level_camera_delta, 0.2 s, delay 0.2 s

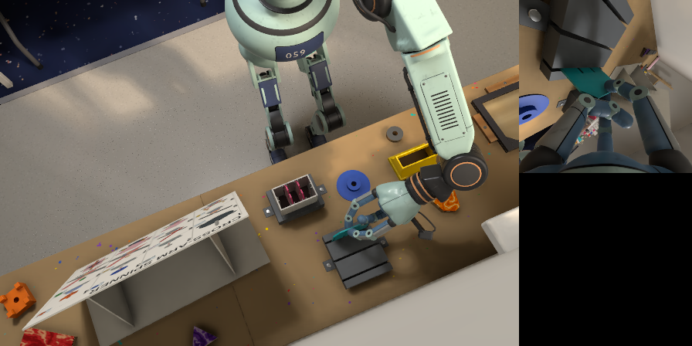R 114 876 213, -74 60 -29, -56 -80 -23, 12, tips 0 28 101, 8 2 146, -6 2 146. Base. Camera 955, -9 93 37, 100 10 0

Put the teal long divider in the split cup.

R499475499500500500499t500500500i486499494m514496492 B500500500
